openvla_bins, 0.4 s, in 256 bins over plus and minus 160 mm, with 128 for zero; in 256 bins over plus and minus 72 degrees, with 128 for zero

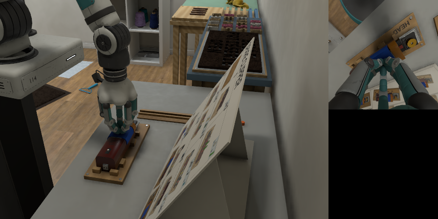R -124 48 896, 1 87 49, 98 10 -19, 5, tips 0 -10 147, 10 -3 147, 6 9 147, -6 9 147, -10 -4 147. Base. Camera 1364, 0 -87 -50

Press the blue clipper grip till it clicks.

129 117 122 128 128 128 0 128 128 128 128 128 128 128 128 128 128 128 128 128 128 128 128 128 128
